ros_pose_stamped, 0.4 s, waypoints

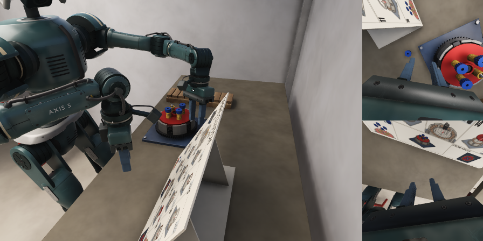R 448 -257 137, -1 0 -100, 49 -87 0, 35. L 563 36 108, -2 -18 -98, -78 61 -10, 39. Base. Camera 723 -651 531, -26 81 -52, 96 28 -3
right_pose: {position: {x: 0.4481, y: -0.2571, z: 0.1372}, orientation: {x: -0.967, y: -0.253, z: 0.005, w: 0.001}}
right_gripper: {position: 0.0350}
left_pose: {position: {x: 0.5630, y: 0.0363, z: 0.1079}, orientation: {x: 0.434, y: -0.897, z: 0.076, w: 0.046}}
left_gripper: {position: 0.0389}
base: {forward: 0.0000, left: 0.0000, turn_left: 0.000}

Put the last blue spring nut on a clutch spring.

right_pose: {position: {x: 0.4480, y: -0.2573, z: 0.1373}, orientation: {x: -0.967, y: -0.253, z: 0.005, w: 0.001}}
left_pose: {position: {x: 0.5881, y: 0.0231, z: 0.0809}, orientation: {x: 0.674, y: -0.729, z: 0.099, w: 0.059}}
